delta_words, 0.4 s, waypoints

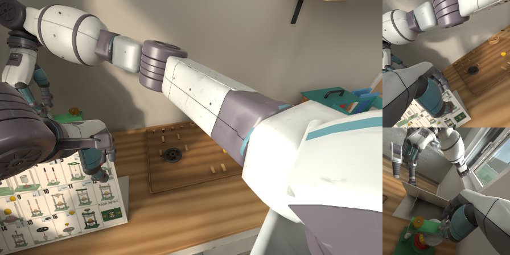R -480 318 460, -4 100 -2, -2 -2 -100, 22, tips 21 34 154, 34 78 154, 9 75 155. L -209 343 249, 0 100 0, 20 0 -98, 36, tips 22 -30 153, 33 -86 155, 9 -86 154. Base. Head -52 42. Camera 639, 0 66 75, 100 0 0

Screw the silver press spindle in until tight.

R right 1 tipnear 1 cw 42 tipright 1 close 20t502525492i499490497m499491496 L right 1 cw 1 close 1t501500500i500500500m500500500 B500500500
